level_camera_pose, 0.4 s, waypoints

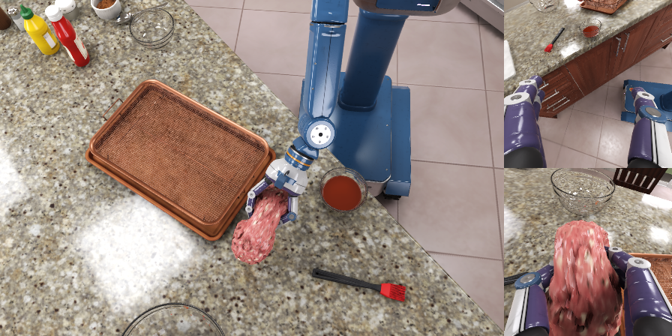R -27 949 318, -51 58 -63, -83 -16 53, 33, tips 0 -31 145, 12 19 147, -12 20 147. L 624 882 484, -76 63 -18, -7 19 98, 126, tips 0 75 145, 12 -74 147, -12 -74 147. Camera 1098, -5 91 42, 100 5 0
R493737329449558437417484553033t500500500i500500500m500500500 L656720371424563482493519598126t500500500i500500500m500500500

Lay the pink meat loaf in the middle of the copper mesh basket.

R488736335439558445426484565017t500508498i500494498m500494498
